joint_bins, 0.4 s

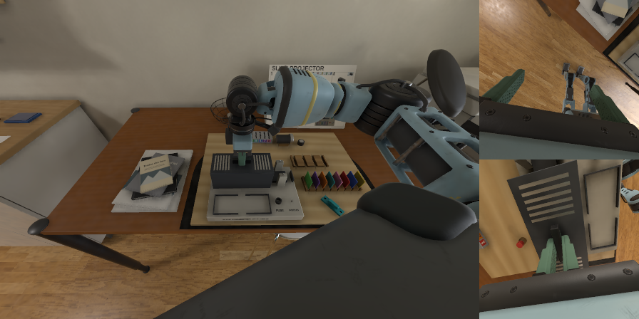R joints 115 40 -88 104 -90 92 -2, 493 -182 145, -1 0 -100, -92 40 0, 11. L joints 150 58 -86 107 -60 115 -123, 397 303 401, 0 0 -100, 0 -100 0, 110. Torso joints 418. Base. Head -24 47. Camera 180 -33 520, 62 -28 -73, -41 -91 0

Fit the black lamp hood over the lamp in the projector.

128 128 128 128 127 128 128 119 128 128 128 128 128 128 128 255 128 128 128 128 128 128
